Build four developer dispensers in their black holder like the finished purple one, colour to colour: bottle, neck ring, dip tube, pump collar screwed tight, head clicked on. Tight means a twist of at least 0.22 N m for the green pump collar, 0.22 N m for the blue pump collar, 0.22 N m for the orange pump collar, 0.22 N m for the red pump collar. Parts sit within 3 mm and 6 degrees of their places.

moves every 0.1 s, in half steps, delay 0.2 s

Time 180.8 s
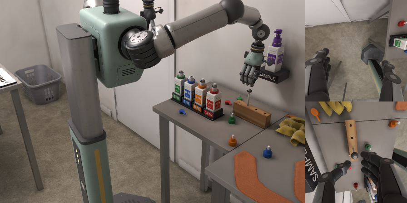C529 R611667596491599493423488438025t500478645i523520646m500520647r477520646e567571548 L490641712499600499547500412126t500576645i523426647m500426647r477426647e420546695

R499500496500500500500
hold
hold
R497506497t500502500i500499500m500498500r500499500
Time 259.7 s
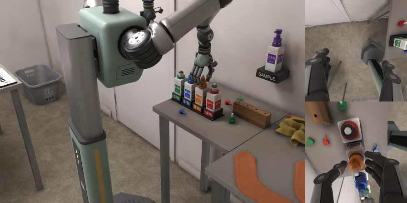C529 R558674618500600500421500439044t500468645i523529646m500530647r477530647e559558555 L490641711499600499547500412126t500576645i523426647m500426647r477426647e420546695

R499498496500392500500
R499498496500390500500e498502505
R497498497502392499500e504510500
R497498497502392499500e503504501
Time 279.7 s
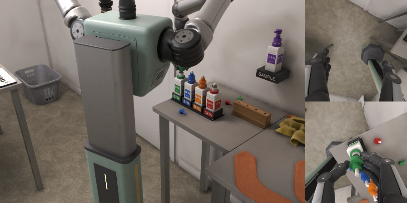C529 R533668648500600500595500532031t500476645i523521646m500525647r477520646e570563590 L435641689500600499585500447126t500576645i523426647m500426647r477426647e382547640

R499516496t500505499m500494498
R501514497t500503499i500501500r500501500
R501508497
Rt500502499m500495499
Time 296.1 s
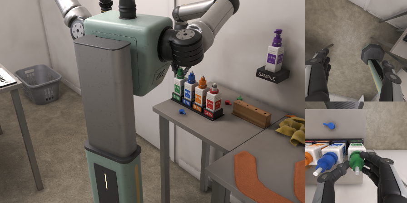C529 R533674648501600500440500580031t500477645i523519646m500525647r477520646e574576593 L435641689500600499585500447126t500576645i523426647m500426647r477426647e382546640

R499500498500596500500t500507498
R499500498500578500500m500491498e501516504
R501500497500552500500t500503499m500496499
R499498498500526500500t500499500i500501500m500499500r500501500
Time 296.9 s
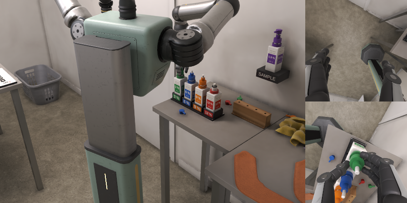C529 R532674648500600500538500592033t500476645i523519646m500526647r477520646e575578593 L435641689500600499585500447126t500576645i523426647m500426647r477426647e382546640

Rt500494500i500506500m500505500r500506500
Rt500493500i500508500r500507500
Ri500507501r500506501
Rt500497500i500505501m500500499
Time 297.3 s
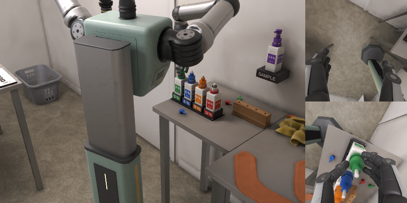C529 R533674648500600500538500592039t500473645i523523646m500529647r477524646e575578593 L435641689500600499585500447126t500576645i523426647m500426647r477426647e382546640

hold
R501500497500488500500r500501500
R501500497500464500500i500501500r500501500
R501498497501434502500
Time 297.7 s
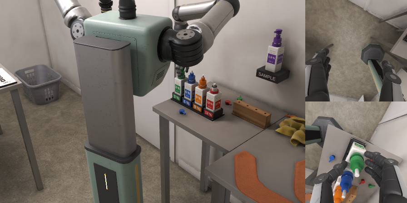C529 R533674648500600500537500593044t500469645i523529647m500530646r477529647e575578593 L435641689500600499585500447126t500576645i523426647m500426647r477426647e382546640

R500498496501408502500e489474500
R500498496502396499500
R501498497502392499500
R501498497500390500500e483472500
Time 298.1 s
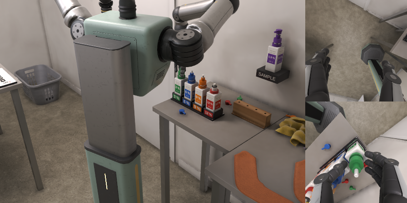C529 R533674648500600500483500599044t500469645i523530647m500530646r477530647e574575593 L435641689500600499585500447126t500576645i523426647m500426647r477426647e382546640

R502498499500390500500
R501498497500390500500
R501498497500390500500e479474502
R501498497500392500500
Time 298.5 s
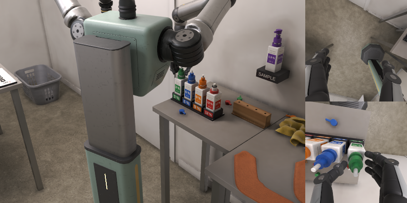C529 R533674648500600500416500555044t500469645i523530647m500530646r477530647e571569592 L435641689500600499585500447126t500576645i523426647m500426647r477426647e382547640

R501498497500392500500
R501500497500390500500e473472502
R501500497500390500500
R499498498503392501500e487490501
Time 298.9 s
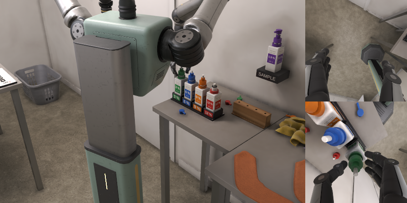C529 R533674648500600500403500475044t500469645i523530647m500530646r477530647e567563592 L435641689500600499585500447126t500576645i523426647m500426647r477426647e382546640

R499498498503390501500e496500501
R501498497500394500500e494500502
R500498496500392500500e495502504
R499498496500392500500e495502504
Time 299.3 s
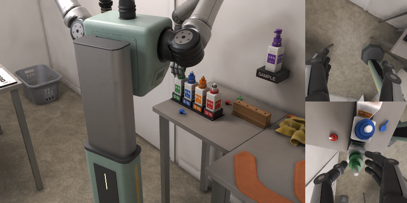C529 R533674649500600500452500412044t500469645i523530647m500530646r477530647e564559592 L435641689500600499585500447126t500576645i523426647m500426647r477426647e382547640

R499498498502390499500e497502503
R499498498502390499500e497502503
R499498496500390500500e497502503
R500498496500392500500e499504503
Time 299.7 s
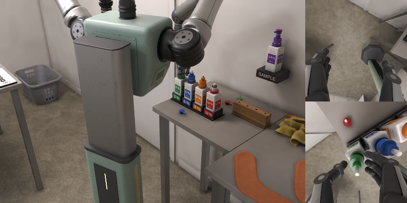C529 R533674649500600500532500405044t500469645i523530647m500530646r477530647e563559592 L435641689500600499585500447126t500576645i523426647m500426647r477426647e382546640

R500500496500390500500e499504503
R500498496500392500500e496500501
R500498496500392500500e498502501
R500498496500402500500t500503500i500496500m500497500r500496500
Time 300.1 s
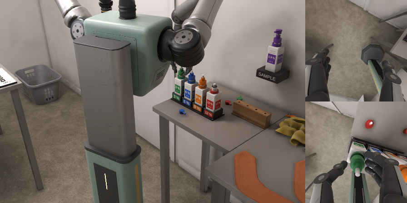C529 R532674648500600500591500459044t500469645i523530647m500530646r477530647e563559592 L435641689500600499585500447126t500576645i523426647m500426647r477426647e382546640

R500498496501424502500t500505500i500495500m500496500r500495500e501502502
R500498496501450502500i500495500m500496500r500495500e510512503
R500500496500476500500t500505500i500495500m500496500r500495500
Rt500505500i500496500m500496500r500496500
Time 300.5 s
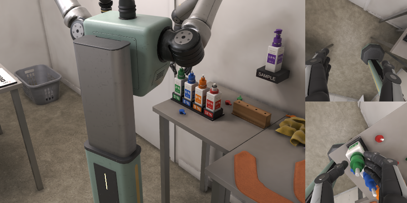C529 R532674648500600500597500523039t500471645i523526647m500528646r477526647e562558592 L434641689500600499585500447126t500576645i523426647m500426647r477426647e382546640

R499498498m500496500
R499498498500514500500t500504499m500498500
R499498498500540500500t500511496i500495498m500494498r500495498
R501498497502568499500t500519493i500491497m500489497r500491497
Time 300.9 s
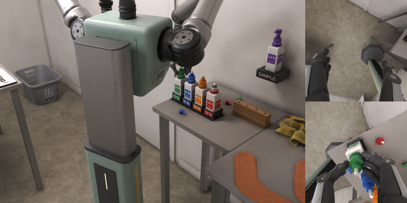C529 R532674648500600500596500528033t500475645i523522647m500526647r477522647e563559592 L435641689500600499585500447126t500576645i523426647m500426647r477426647e382546640

R503500497502592499500t500520492i500490497m500487496r500490497
R502498499501606502500t500518493i500491498m500483496r500491498
R500498500501610502500t500514494i500493498m500482495r500496499
R499498498500612500500t500515494i500492498m500481495r500498499
